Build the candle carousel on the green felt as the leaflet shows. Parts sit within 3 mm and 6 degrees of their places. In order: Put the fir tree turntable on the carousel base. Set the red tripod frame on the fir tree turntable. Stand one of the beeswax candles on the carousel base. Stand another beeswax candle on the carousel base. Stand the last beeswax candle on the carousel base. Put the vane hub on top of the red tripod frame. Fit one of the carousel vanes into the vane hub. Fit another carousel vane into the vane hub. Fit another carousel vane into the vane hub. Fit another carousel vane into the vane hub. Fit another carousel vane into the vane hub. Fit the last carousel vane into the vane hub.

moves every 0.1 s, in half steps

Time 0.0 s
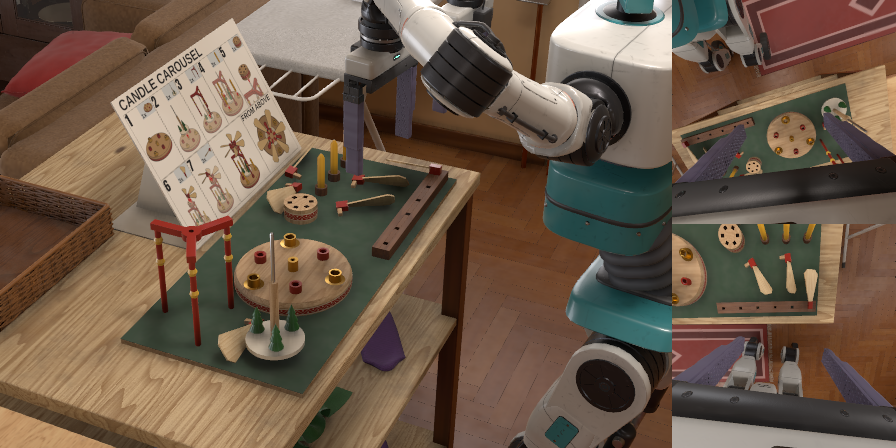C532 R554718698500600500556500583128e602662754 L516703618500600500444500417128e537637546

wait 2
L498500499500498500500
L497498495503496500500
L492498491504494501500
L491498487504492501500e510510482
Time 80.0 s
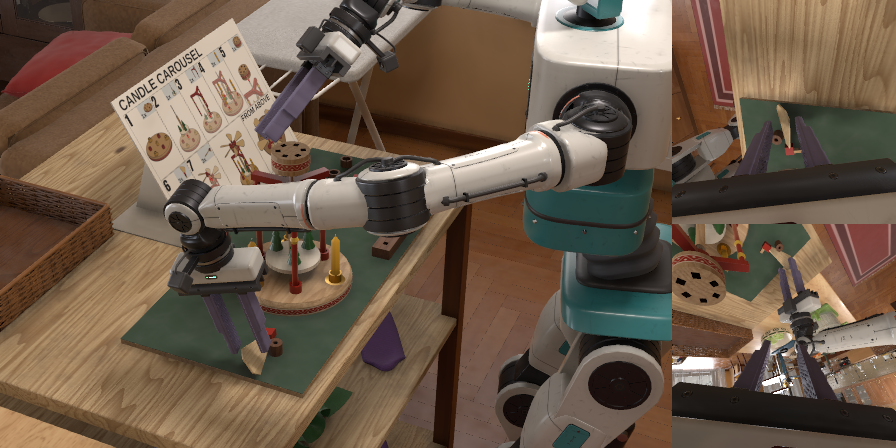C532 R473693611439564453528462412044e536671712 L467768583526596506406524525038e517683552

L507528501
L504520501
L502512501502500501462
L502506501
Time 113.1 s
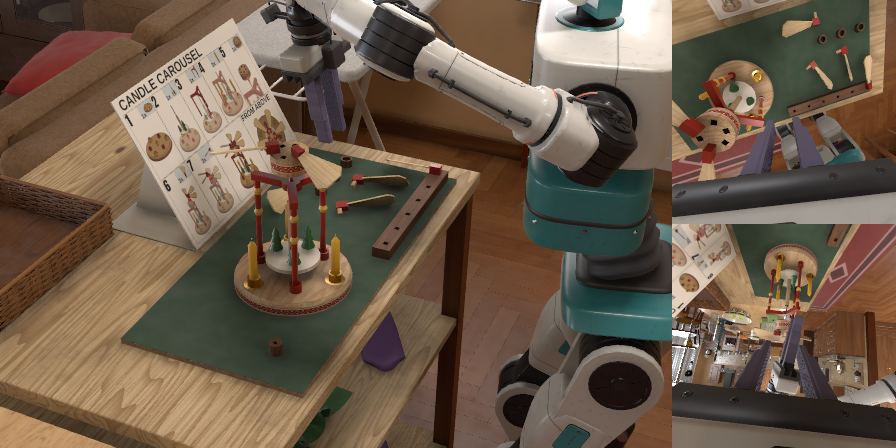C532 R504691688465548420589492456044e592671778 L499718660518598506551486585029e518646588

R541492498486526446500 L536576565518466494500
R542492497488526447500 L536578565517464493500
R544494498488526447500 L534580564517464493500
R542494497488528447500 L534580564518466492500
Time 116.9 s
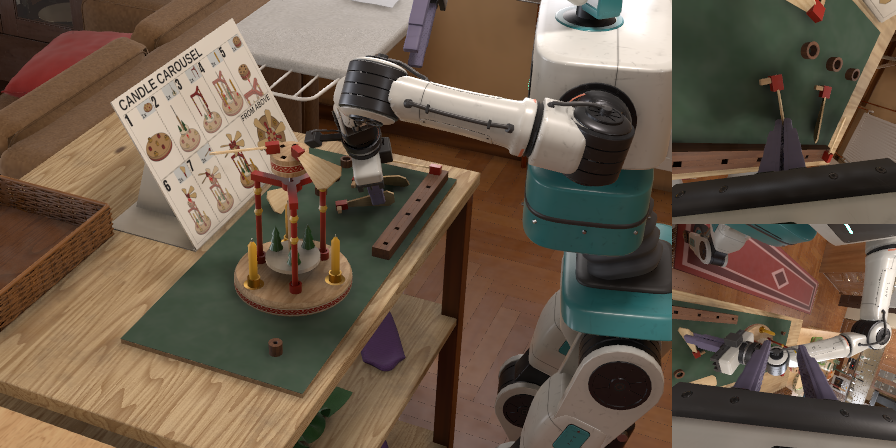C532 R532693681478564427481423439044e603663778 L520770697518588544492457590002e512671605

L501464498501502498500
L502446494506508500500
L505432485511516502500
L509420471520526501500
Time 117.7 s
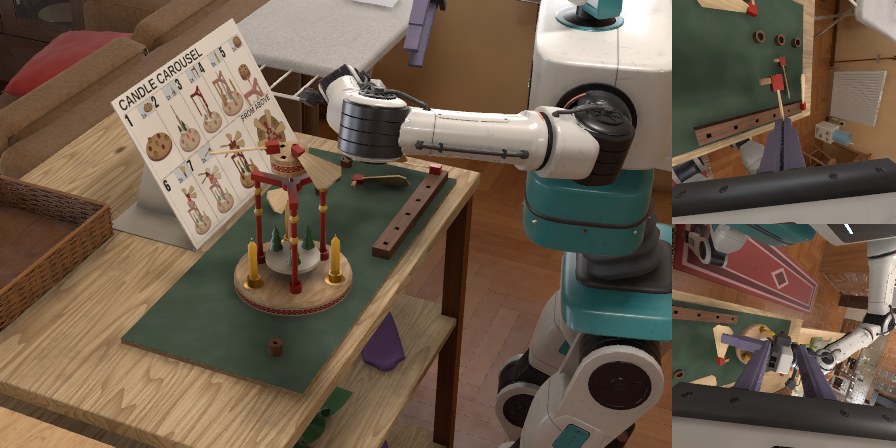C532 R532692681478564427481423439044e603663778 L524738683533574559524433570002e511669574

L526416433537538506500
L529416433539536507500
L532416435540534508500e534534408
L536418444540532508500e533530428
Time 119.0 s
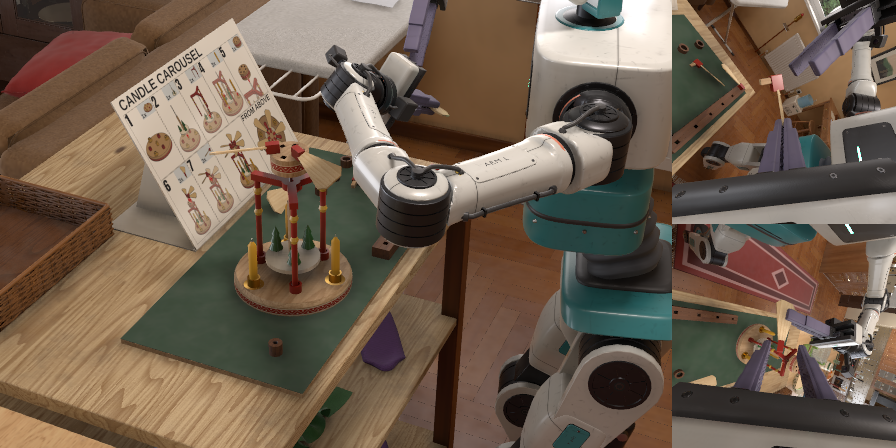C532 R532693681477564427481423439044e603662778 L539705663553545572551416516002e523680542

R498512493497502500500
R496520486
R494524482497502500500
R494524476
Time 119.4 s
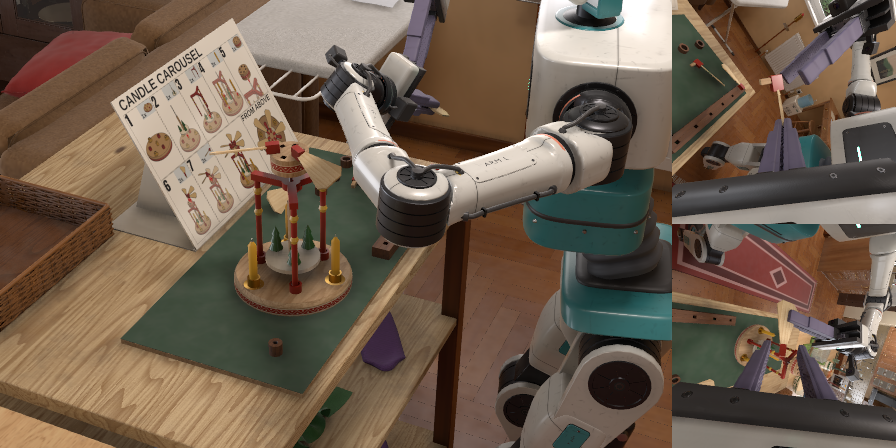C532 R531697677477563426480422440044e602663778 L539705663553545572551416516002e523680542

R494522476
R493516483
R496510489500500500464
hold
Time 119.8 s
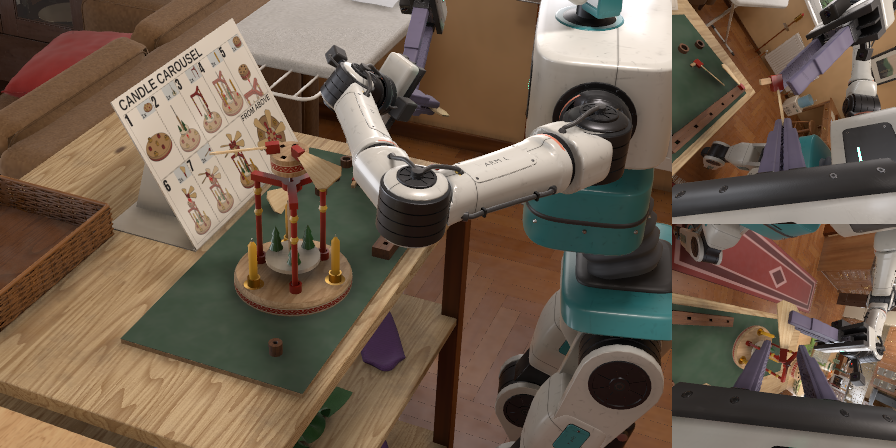C532 R530700674477563426480422440043e598662777 L539705663553545572551416516002e523680542

R500502497
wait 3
R498500499500500500496
R498500499500500500504
hold
L502498501
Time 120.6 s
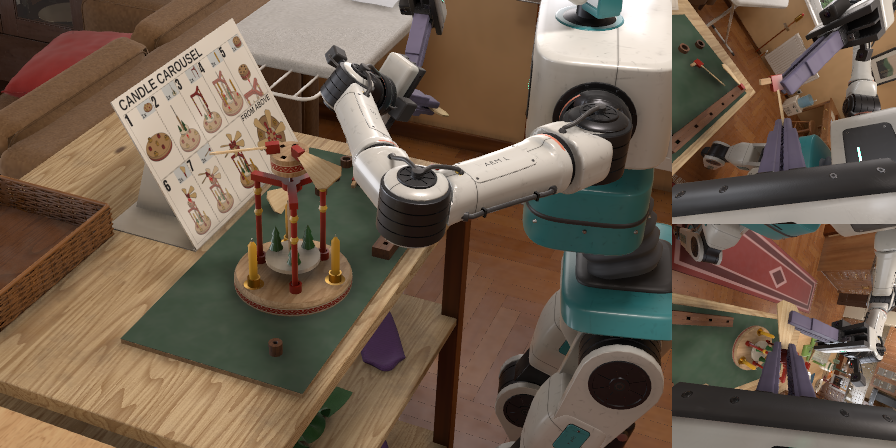C532 R530700674477563426480422440011e598662777 L539705663552545572551416516002e523680542

hold
L502500501500502500530
R500502500
L502500501
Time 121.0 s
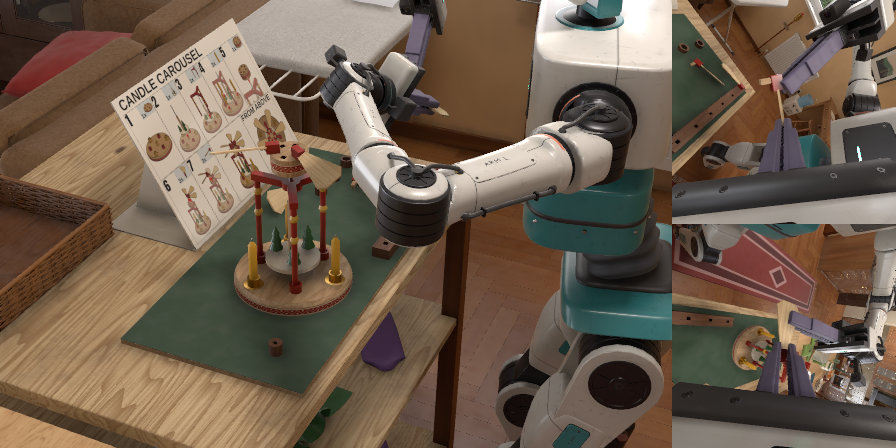C532 R530700674477563426480422441011e598662777 L539705663553545572551416516002e523680542

hold
hold
hold
hold
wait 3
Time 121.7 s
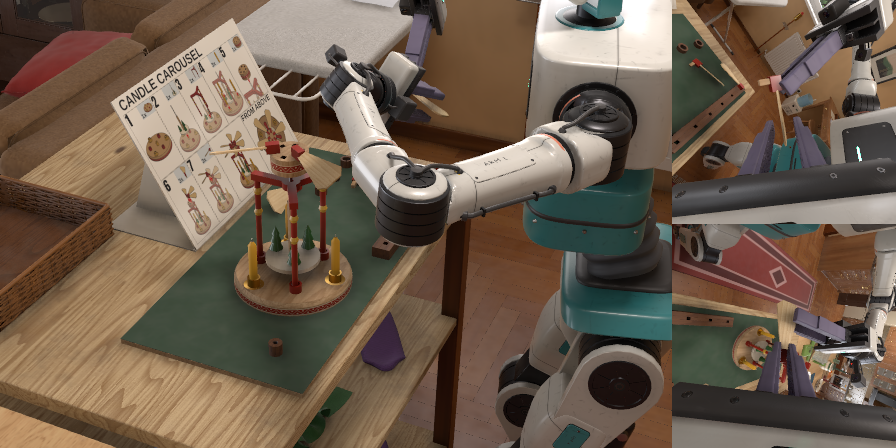C532 R530700674477563426480422440011e598662777 L539705663553545572551416516032e522680543

R503502503 L497496495
R505504507 L495492488
R511510515 L497482473
R514514523 L504472459
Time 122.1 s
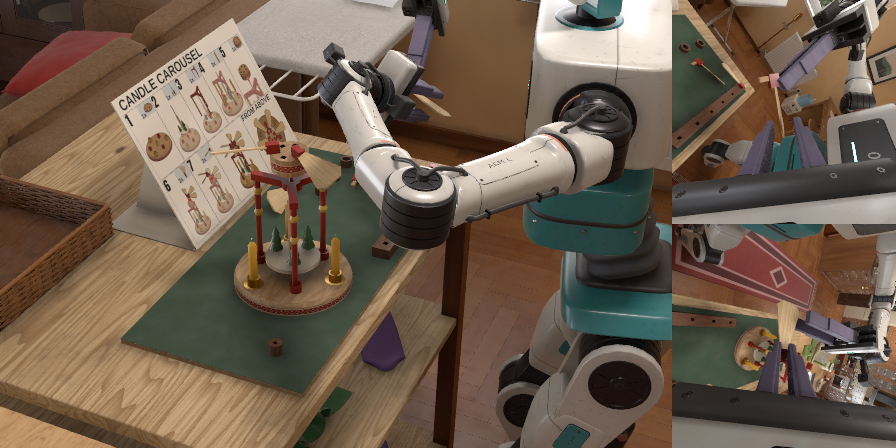C532 R531702676477563426480422441011e600663778 L538702659553545572551416516032e524679540

R510514522500506494500 L526464448
R498510511500514484500 L550460445
R474500488499524473500e466460484 L569462448
R451488465500532463500 L580466453
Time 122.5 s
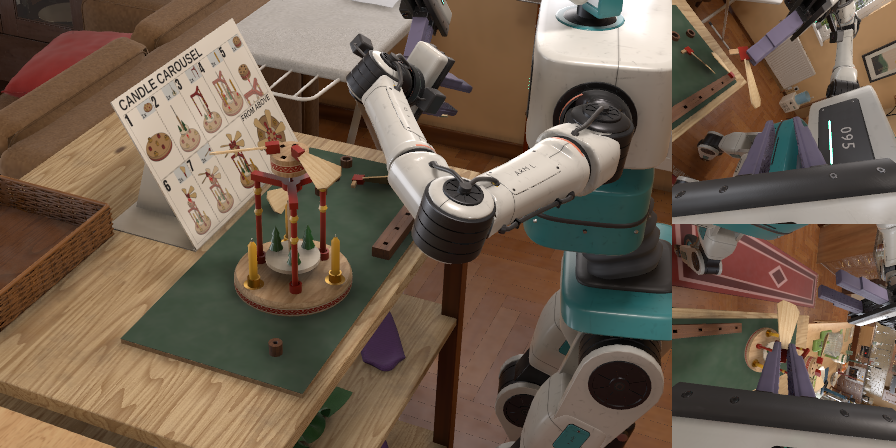C532 R528703676476566428461426445011e600662778 L550694648552546572552416516032e534677529

R435480449501540459500 L576470458
R429474439500544457500 L565474464
R427474434498546459500 L548482475
R424474435498548459500 L529488485
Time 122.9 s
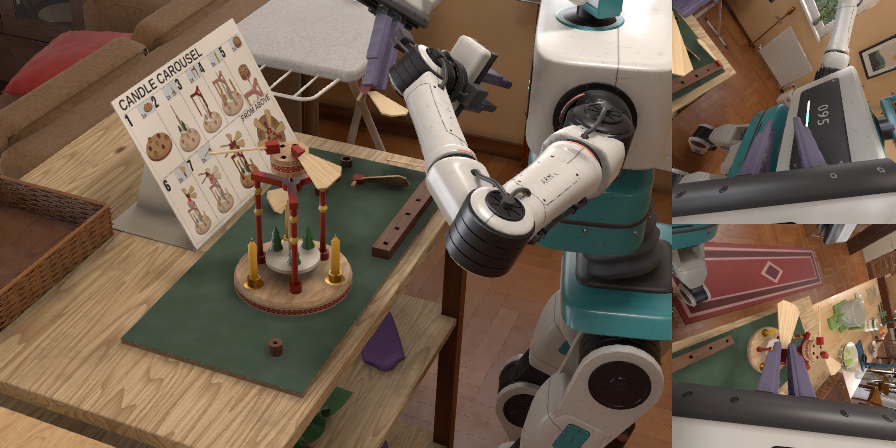C532 R513698663477574436424445464011e581644764 L563689641552546572551416516032e543676522

R423478433497550461500 L512494492
R424480432497550461500
R424484432499550462500
R424488432499550465500 L500500500500500500500
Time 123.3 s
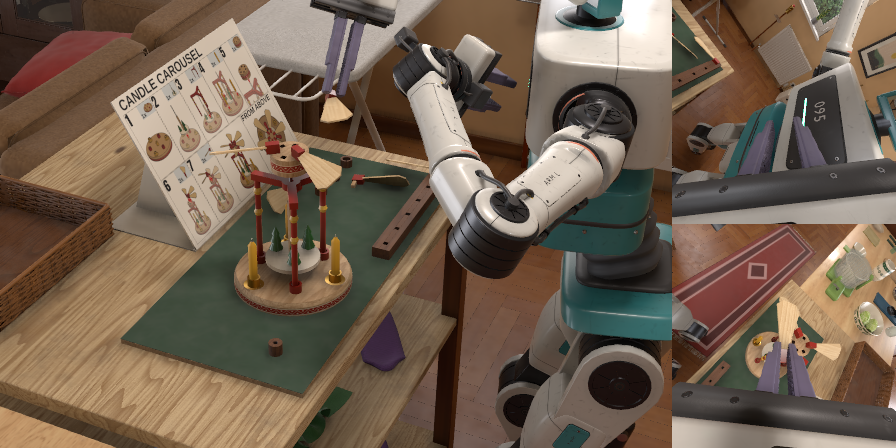C532 R496694648478580444404472497011e566631741 L563689640553546572551416516032e544676521

R424498432499552467500
R426508436499552467500
R435522444498548472500
R447532454498540477500
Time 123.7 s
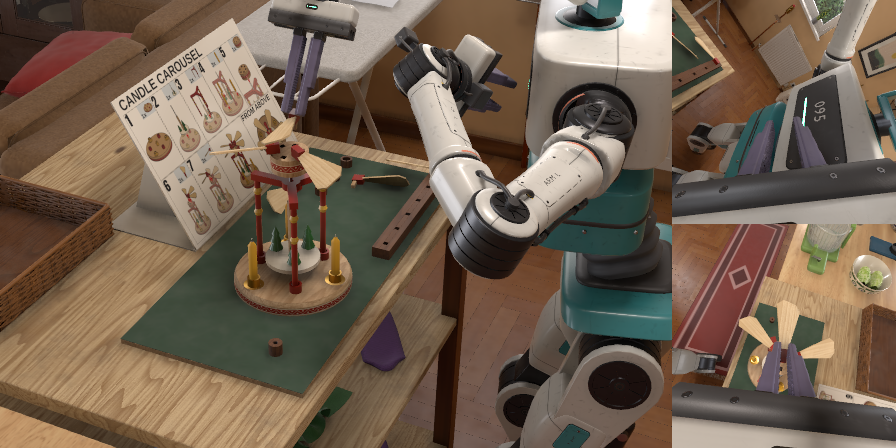C532 R481697635479585452406495532011e555630716 L563689640553546572551416516032e544676521

R465536470499528486500
R479534482499518492500
R491526492
R496516499
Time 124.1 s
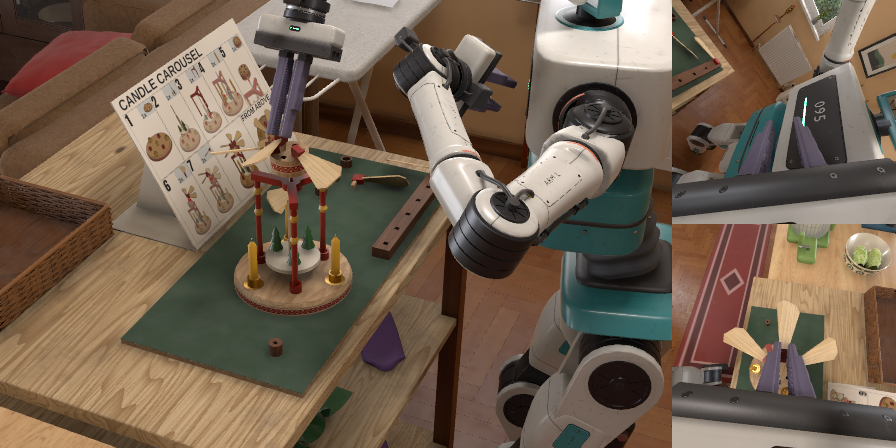C532 R477703631478586454410500543011e551634707 L563689640553546572551416516032e544676521

R499508502500500500500
hold
hold
R501500498
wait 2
R500502500
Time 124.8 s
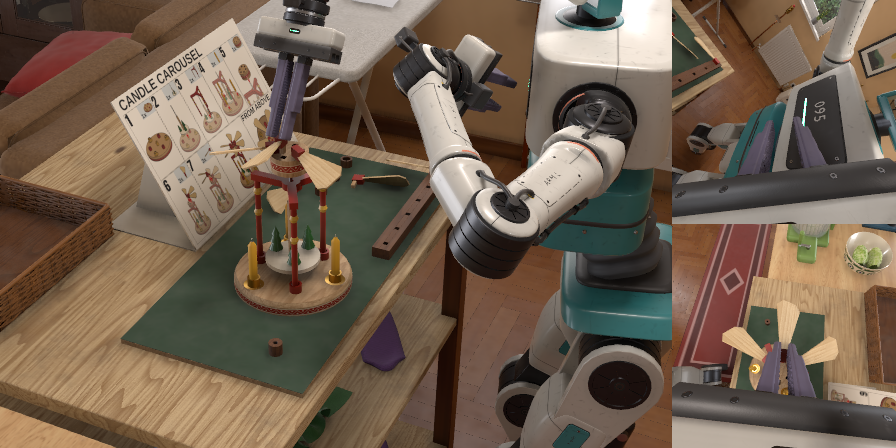C532 R477704631478586454410500543011e551634707 L564689640553546572551416516032e544676521

R501506498501500498500
R501510498
R501510498
R500510500
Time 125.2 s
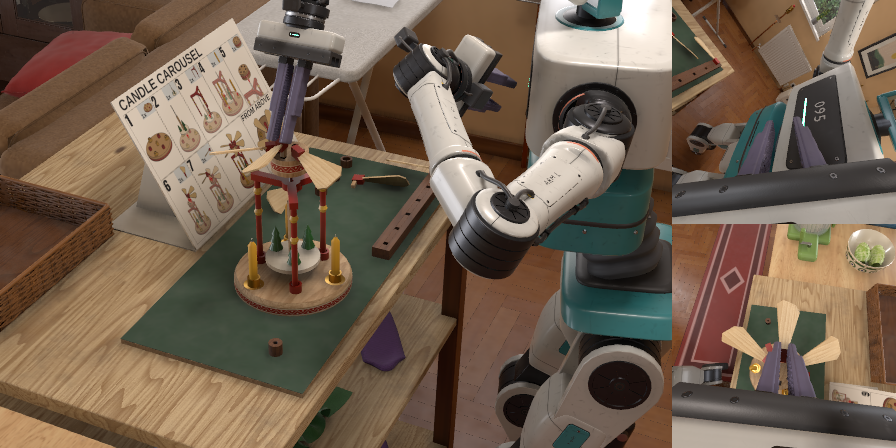C532 R477705631479587455410501543011e550635707 L563689640553546572551416516032e544676521

R499510502
R500510500
R500508500
R502508501
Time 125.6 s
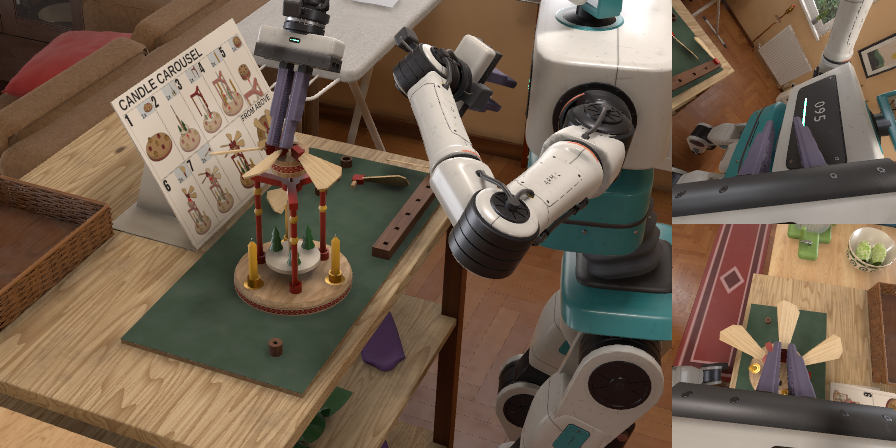C532 R477707631479587455410500543011e550636707 L563689640553546572551416516032e544676521

R502510501
R500510503
R500512503
R502512501501500498500
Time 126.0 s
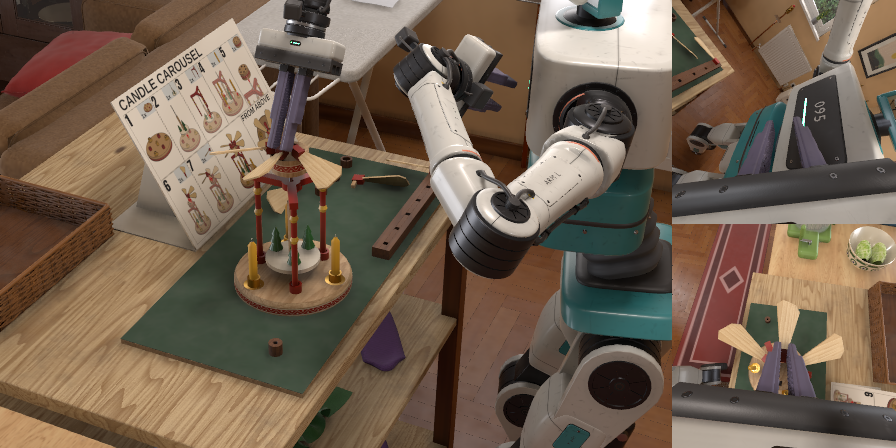C532 R477709631479587455410500543011e549636708 L564689640553546572551416516032e544676521

R500500500500500500500
R498498499500500500500
hold
hold
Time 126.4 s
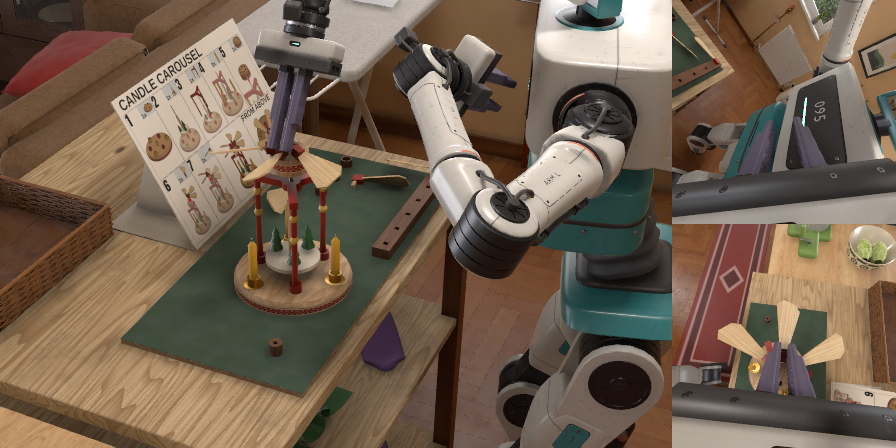C532 R477709631479587455410500543011e549636707 L563689640553546572551416516032e544676521

hold
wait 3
R502502501
R503504500
hold
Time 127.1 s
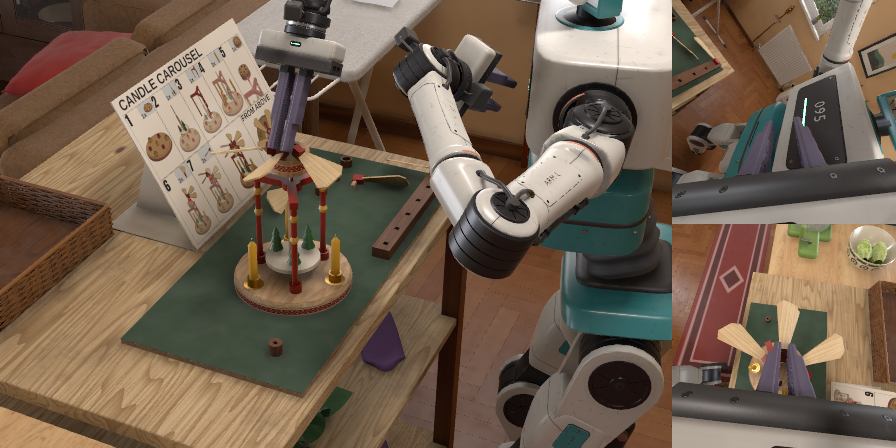C532 R478709631479587455410500543011e550636708 L564689640553546572551416516032e544676521

R500504500
R500506500
hold
R500508500
hold
R500506500501500498500
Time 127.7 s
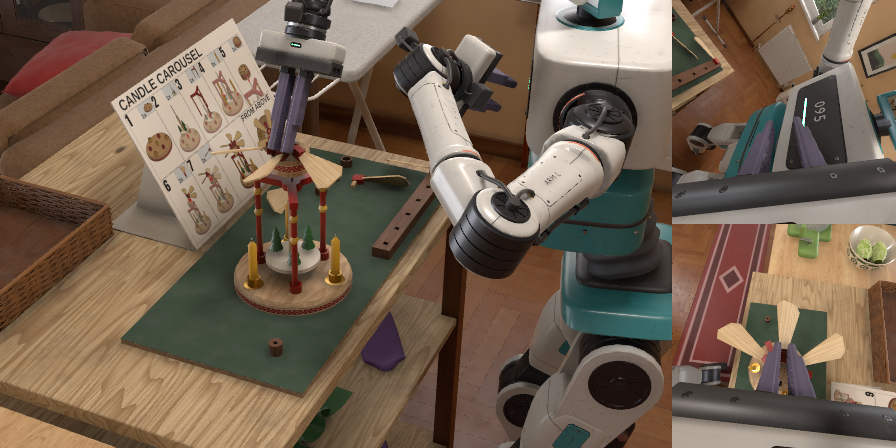C532 R478709631479587455410500543011e550636707 L564689640553546572551416516032e544676521

hold
hold
R500500500
hold
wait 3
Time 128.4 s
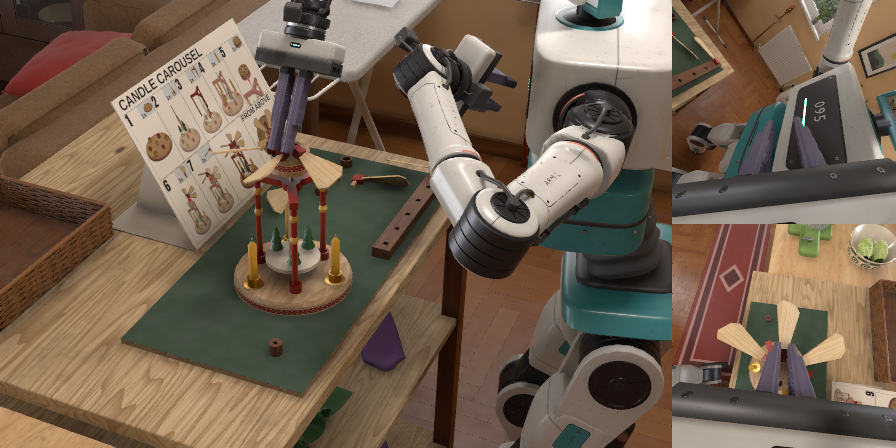C532 R478709631479587456410501543011e549636707 L564689640553546572551416516032e544676521

R500502500500500500510
R500504500500500500505
hold
hold
hold
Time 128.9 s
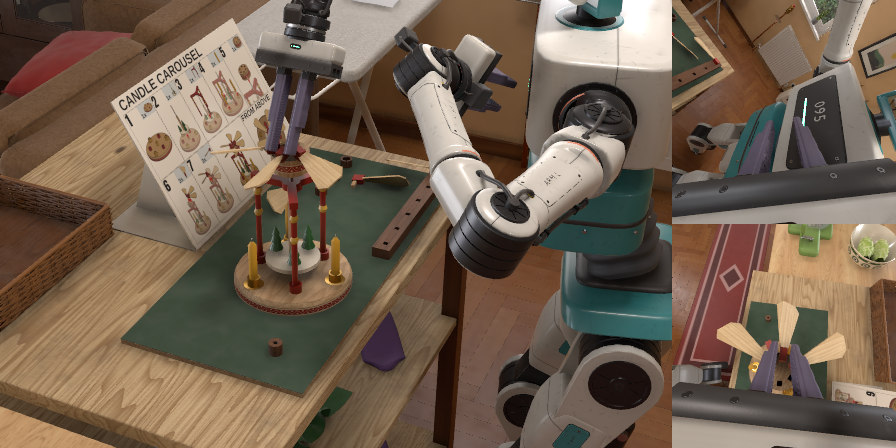C532 R478710631479587456410501543021e549636707 L563689640553546572551416516032e544676521

R500500500
hold
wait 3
R500496500
R500488500
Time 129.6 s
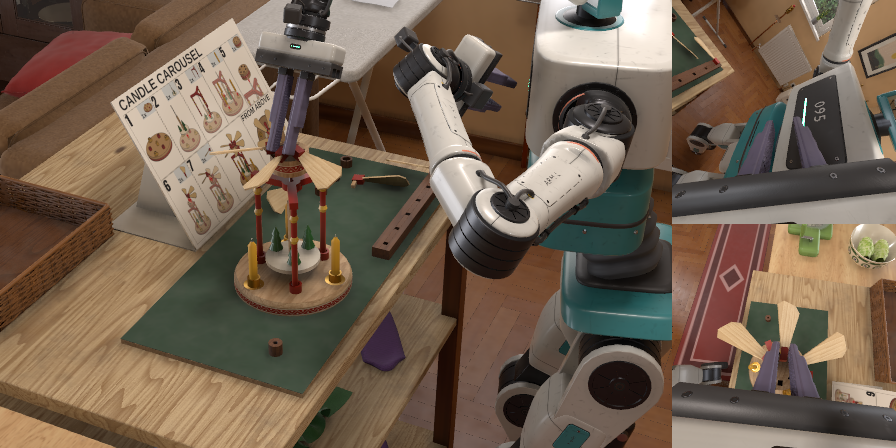C532 R478710631479587456410501543016e549636707 L564689640553546572551416516032e544676521

R502476501502496501500
R503468505502492504500
R511468515505482507500
R520476523509468511500
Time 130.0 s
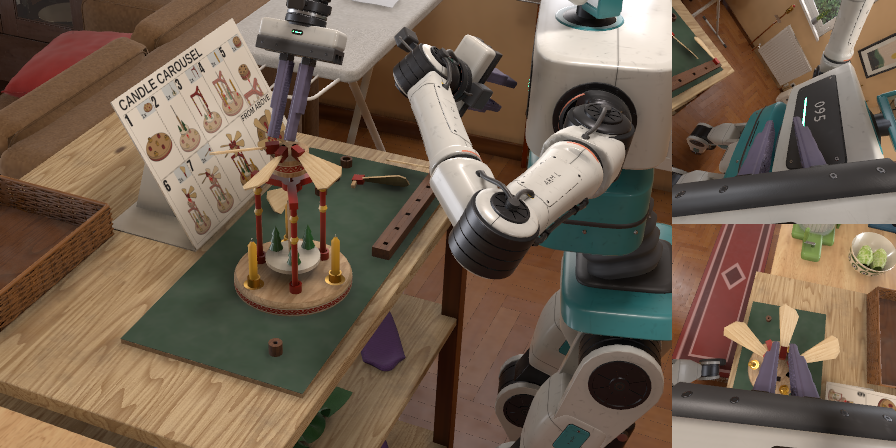C532 R479704632480587456407497537016e551634709 L564689640553546572551416516032e544676521

R527490534513456516500
R531502540514448520512
R533510544514444520500
R534514543516444519500
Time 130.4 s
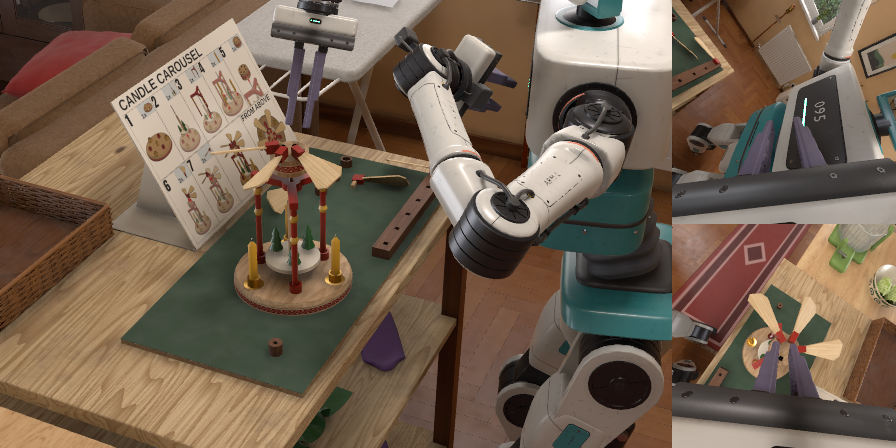C532 R485703641484589458402481499022e553633718 L564689640553546572551416516032e545676521

R534518543516444519500
R534520543513442519500
R533522544511442518500
R533522544511442518500
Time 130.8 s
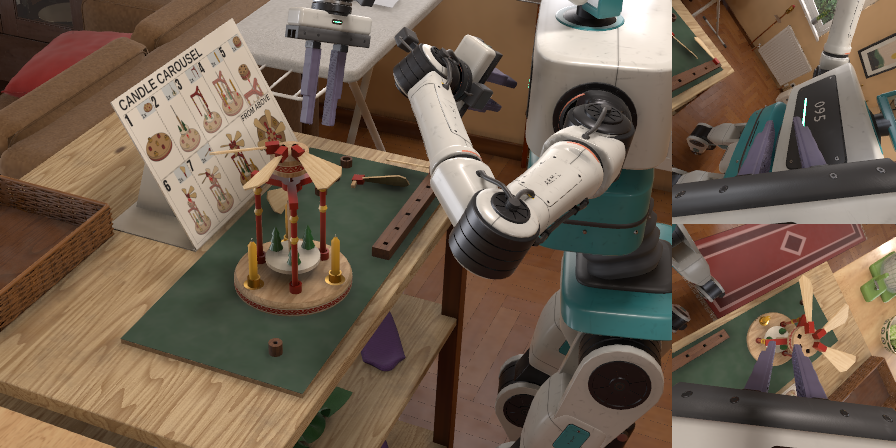C532 R493707650488591461415470456028e555636728 L564689640553546572551416516032e545676521

R534522543511442518500
R534524543513442516500
R533524542511442515500
R531524540510442516500
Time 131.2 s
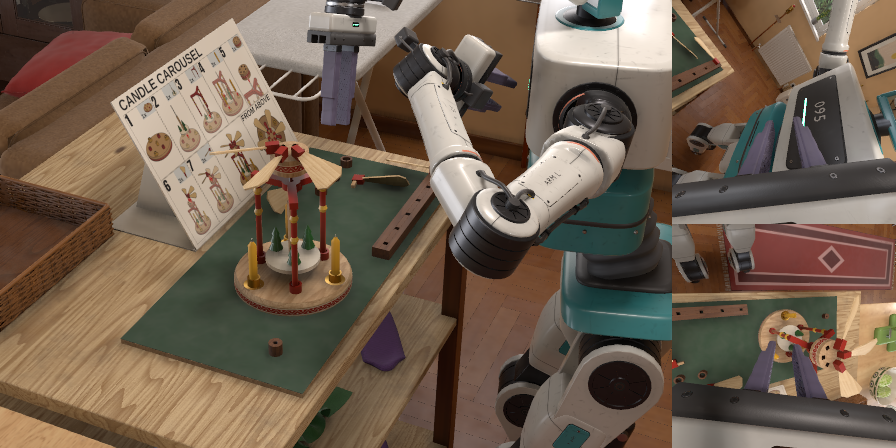C532 R500712660493593464447466422028e556640738 L564689640553546572551416516032e545676521

R532524543508442515500
R532524543508442515500e513518537
R533524542507440514500e512518535
R533526542507440514500
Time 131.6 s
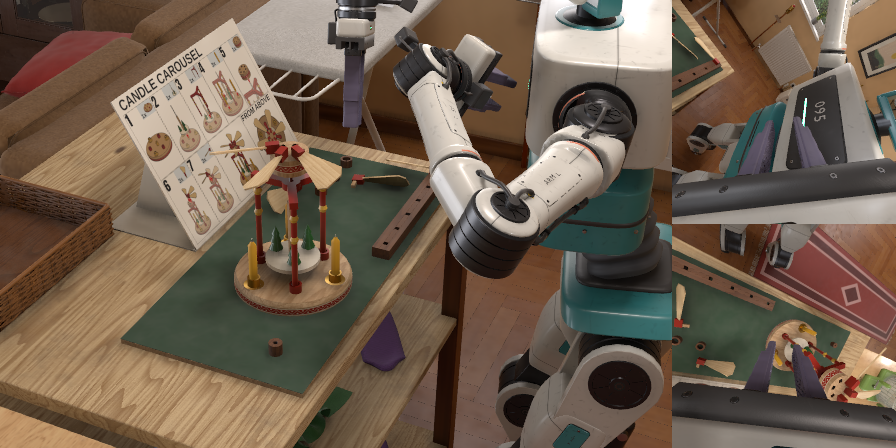C532 R507718669497594467490467406028e559644746 L564689640553546572551416516032e545676521

R533526542505440512500
R533526542505440512500
R531526540504440511500
R531526540504440511500
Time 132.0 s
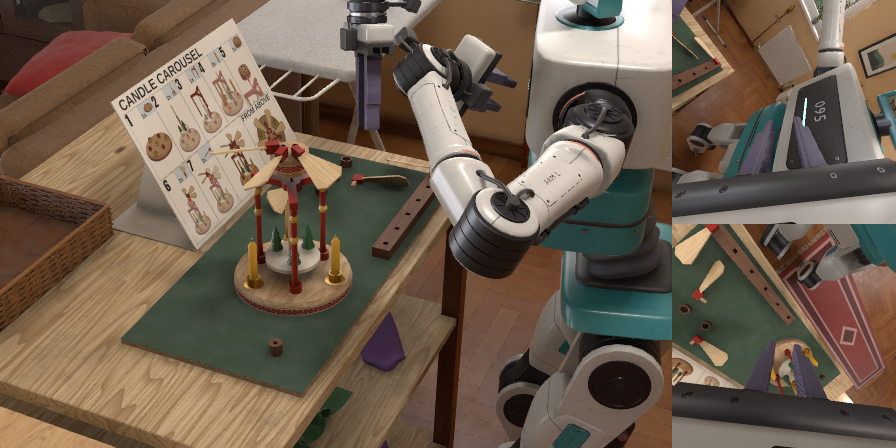C532 R514723678502596471536472411028e562650754 L564689640553546572551416516032e545676521

R531526540502440513500
R533526542501440511500e520522528
R533528542502440510500
R531528540502440510500
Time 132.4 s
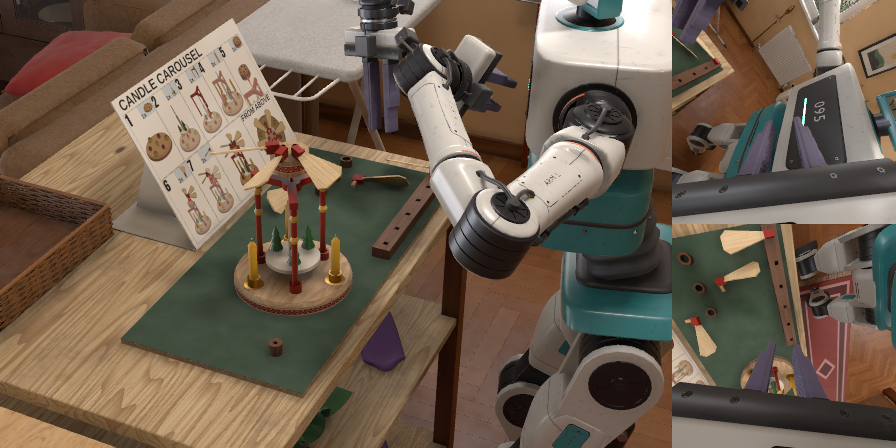C532 R522729687507596474574478436028e566656761 L564689640553546572551416516032e544676521

R531528540501438508500
R533528542499438507500
R531528540499440507500
R530528539498440509500e521520521
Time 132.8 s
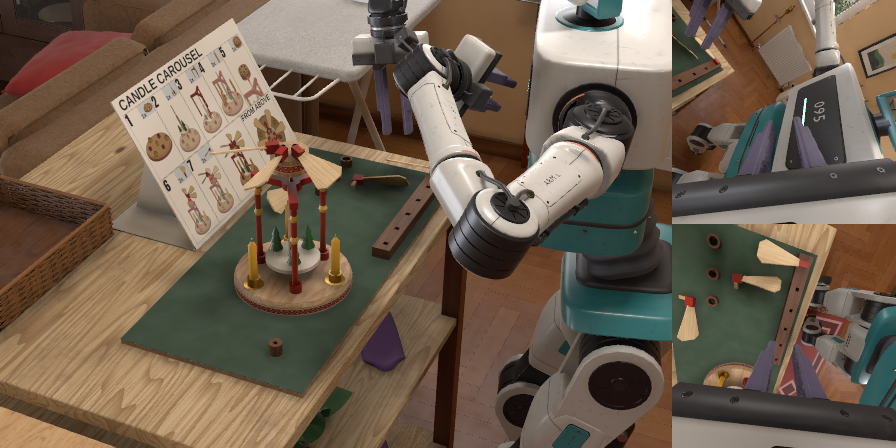C532 R528735696511597478596483476028e571662766 L563689640553546572551416516032e544676521

R530528539496438507500e523518520
R531530540498438506500e521520518
R531530540496438505500e521526518
R530530539496438505500e522520517
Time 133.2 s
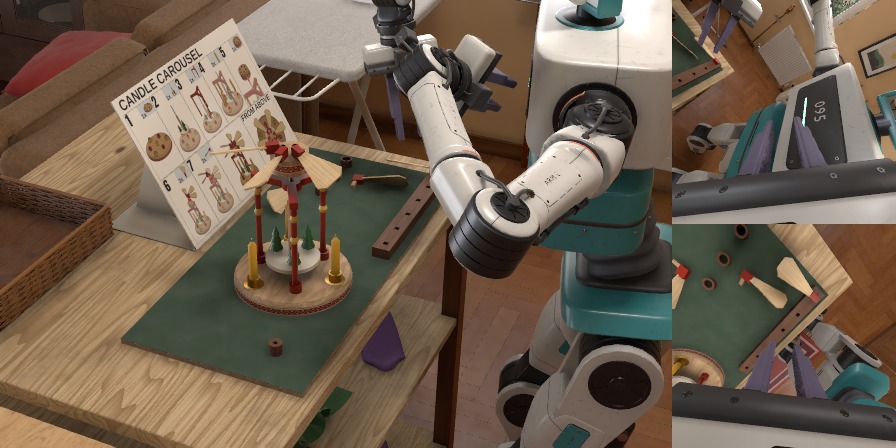C532 R535742704516597481597488523028e576667771 L563689640553546572551416516032e545676521

R528532538493440505500
R530532539493440505500
R530532539493438505500
R528534538495438503500
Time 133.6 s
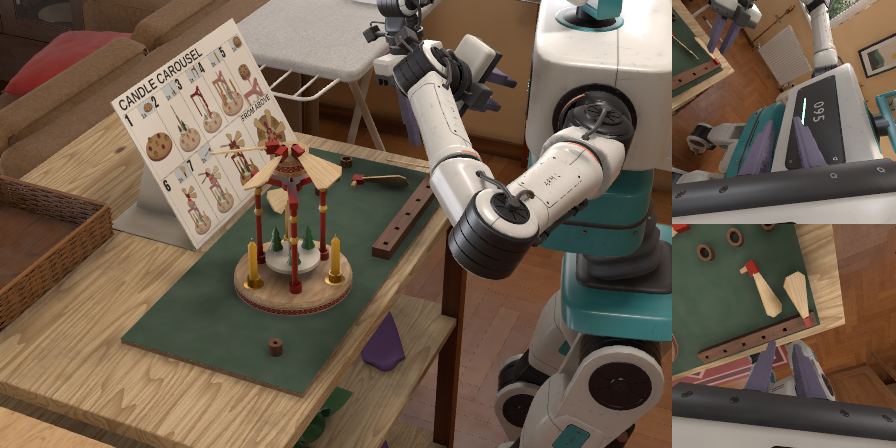C532 R542749713521597484577494564028e582672774 L564689640553546572551416516032e544676521

R530538536493442502500
R528540535492448501500e521514510
R525542532494458500500
R517540526496472502500
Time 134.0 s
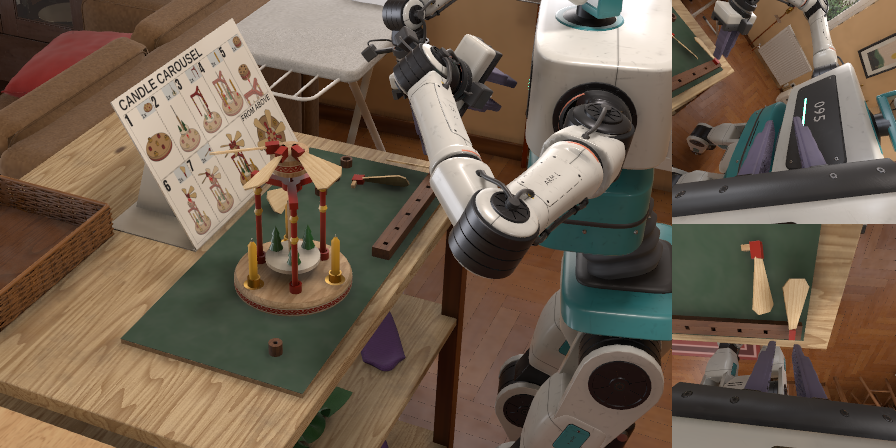C532 R548757720525596488547499588028e586676777 L564689640553546572551416516032e544676521

R513530516499486502500
R506518511500494500500
hold
R500502500
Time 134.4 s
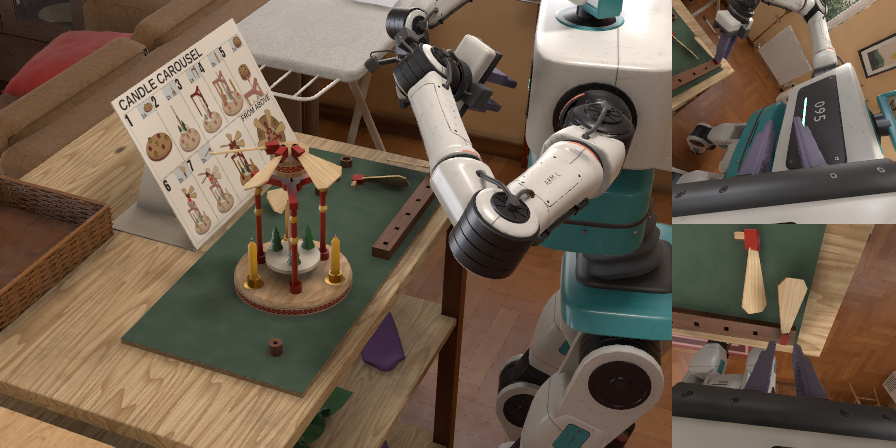C532 R550762723526596489540500592028e588678777 L564689640553546572551416516032e544676521

hold
R500500500
R500502500
R498508499500502500500
R498516499499504502500
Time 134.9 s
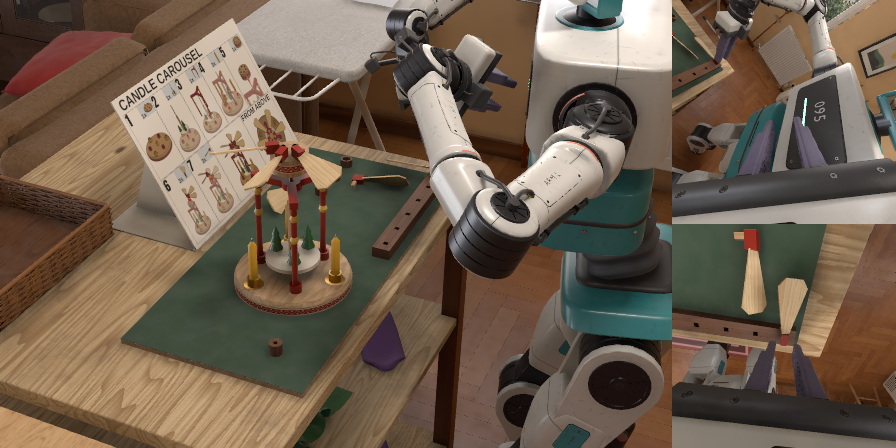C532 R549763723526596489541500591028e587678777 L564689640553546572551416516032e544676521

R498526499
R501532498500502500500
R500526500
R500516500500502500479
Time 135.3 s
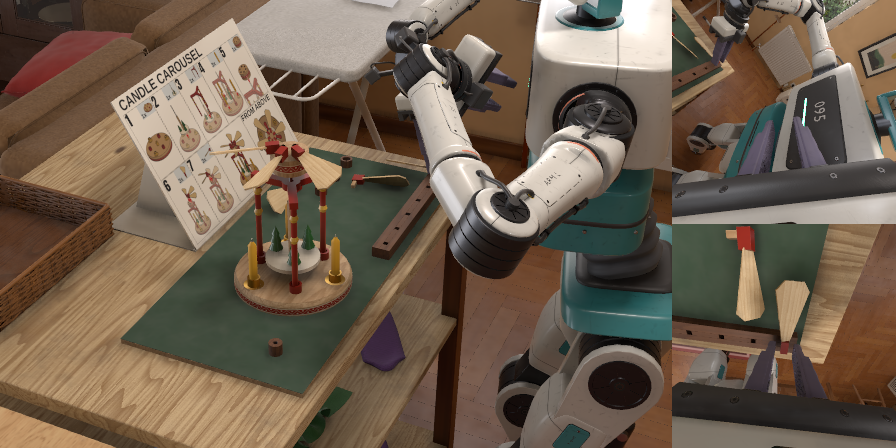C532 R549769722525596488542500591028e587680777 L563689640553546572551416516032e544676521

R500508500
R500504500
hold
hold
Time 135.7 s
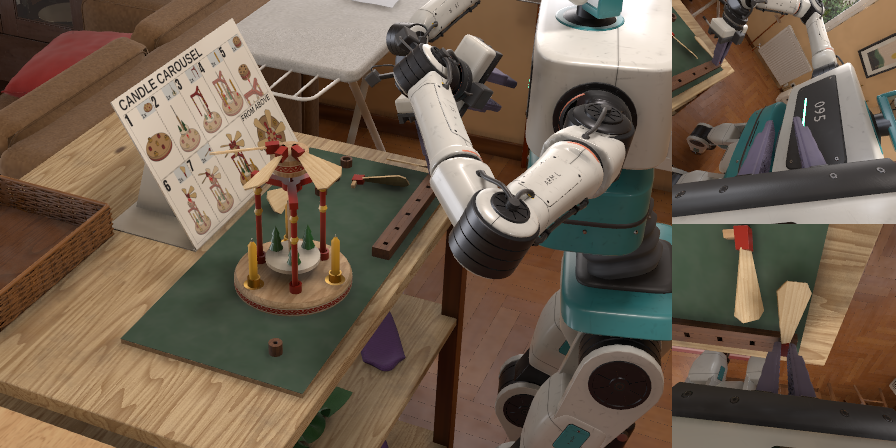C532 R550770722525596488543500590011e587681777 L564689640553546572551416516032e544676521

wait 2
R499498502
R499490502
R498476499
R497460497
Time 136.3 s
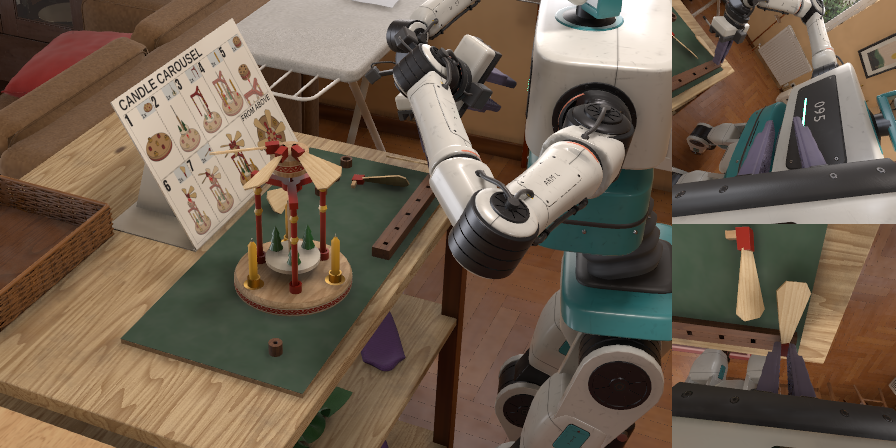C532 R549767722525596488543500590011e587680777 L563689640553546572551416516032e544676521

R491442489502508501500
R481434479503518503500e497470497
R470428464504528501500
R458426448504536501500
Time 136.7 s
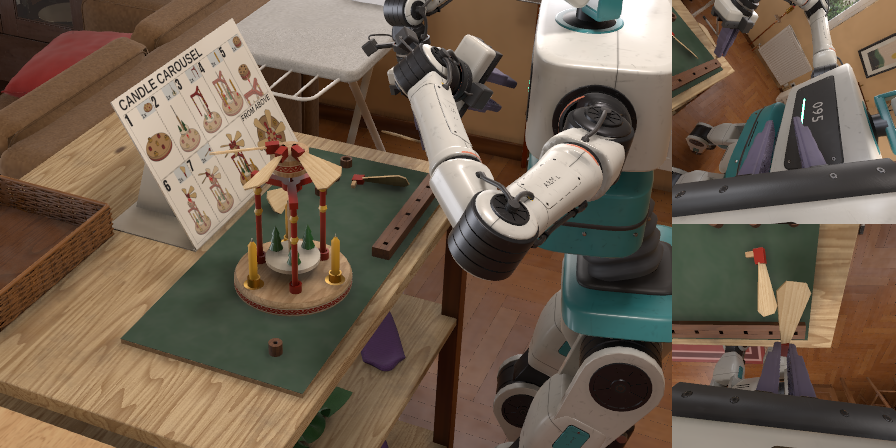C532 R544752716521597487557499582011e586675776 L564689640553546572551416516032e544677521

R449428437505540504500
R444434430505544504500
R441438428503546503500
R439440426502544504500
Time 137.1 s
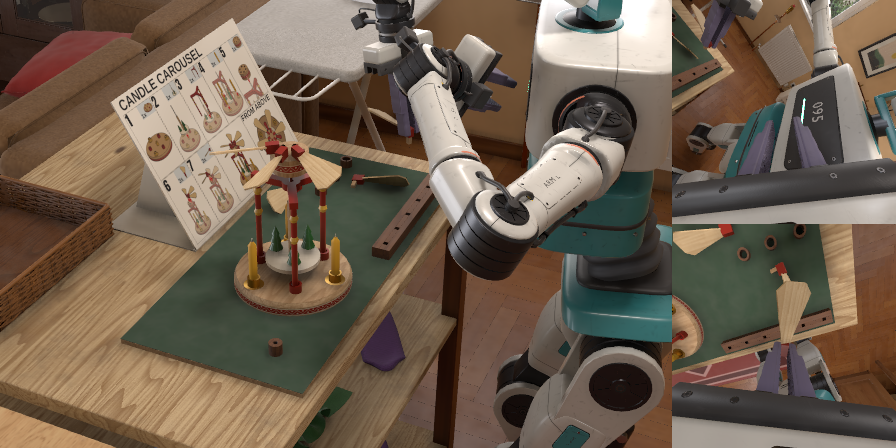C532 R532737701514598485581498559011e573667769 L563689640553546572551416516032e544677521

R438440425500544503500e446456453
R438442425500546503500e448454447
R436446424500546503500e452456443
R438446422499546504500
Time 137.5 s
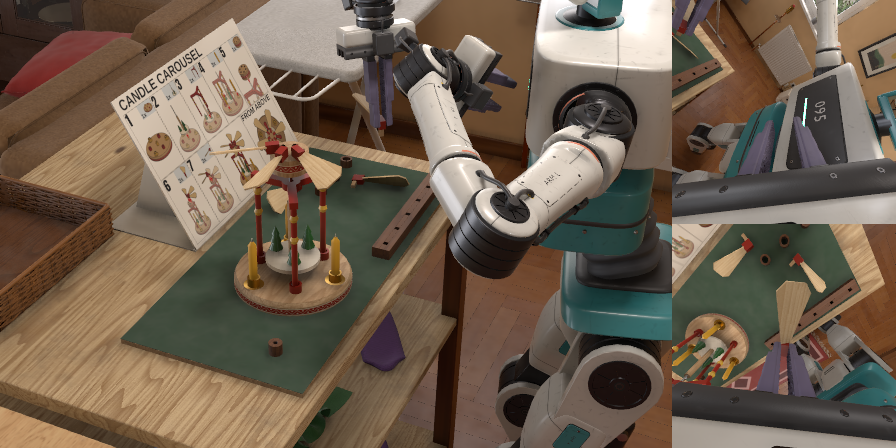C532 R518725685507598482596499529011e561657757 L564689640553546572551416516032e544676521

R436446424499544504500
R435448423497544503500
R433450421496546502500
R435454420496546502500
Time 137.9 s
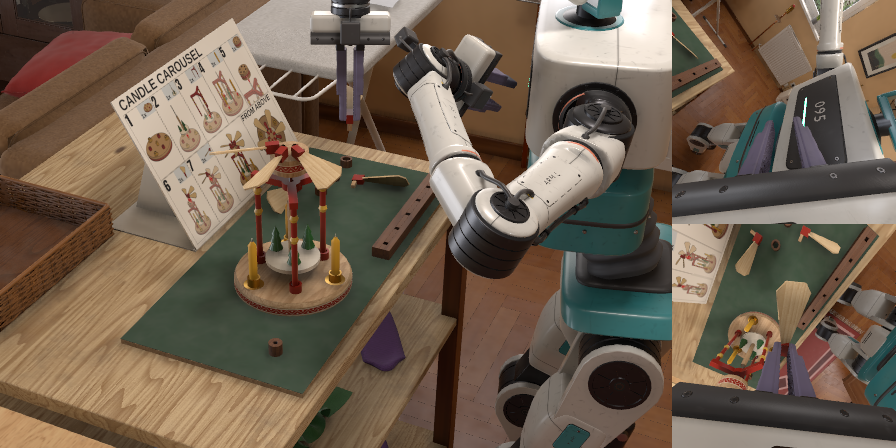C532 R504714668499598480600500494011e552650742 L563689640553546572551416516032e544676521

R435456420495544503500
R433458421495542503500e477474417
R436468424495538503500
R443478432495532503500
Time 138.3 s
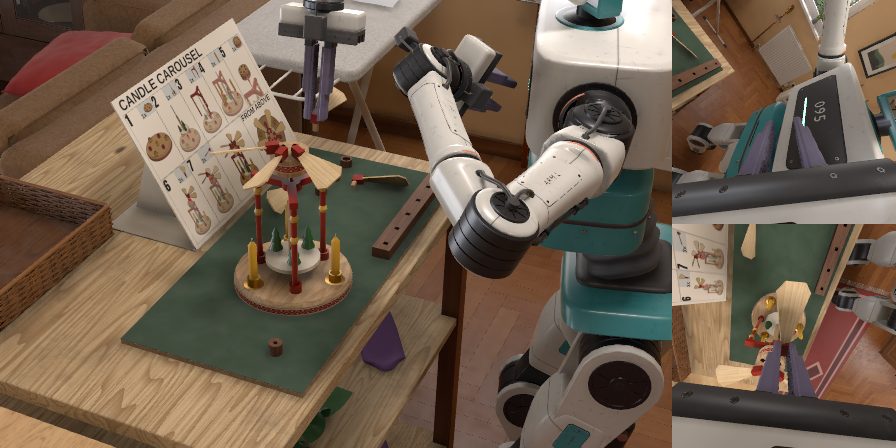C532 R490706651492597478594500465011e546645723 L564689640553546572551416516032e544676521

R455494448496522502500
R466504463499514502500
R479508479499506502500
R491508489
